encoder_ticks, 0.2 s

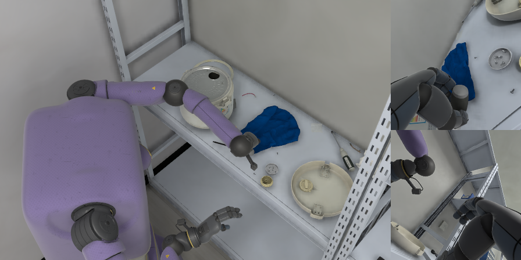R joints 43 62 -82 134 -62 -73 105, 457 -217 122, 90 9 -42, 42 4 91, 68, tips 17 -2 106, 26 82 106, 7 82 106. L joints 97 -5 -109 56 67 -99 90, 586 72 75, -23 30 -93, -80 -59 1, 24, tips 16 -20 105, 26 -59 107, 7 -59 107. Torso joints 353. Camera 282 -862 1445, 8 61 -79, 98 -20 -6
2533,2753,1111,3578,1345,1220,3243,68,17,-2,106,26,82,106,7,82,106,3153,1991,810,2681,2813,924,3069,24,16,-20,105,26,-59,107,7,-59,107,353

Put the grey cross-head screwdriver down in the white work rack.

2534,2753,1111,3578,1345,1220,3242,69,17,-2,106,26,82,106,7,82,106,3085,1965,860,2613,2727,939,3045,10,18,-32,103,26,-51,105,7,-55,106,353
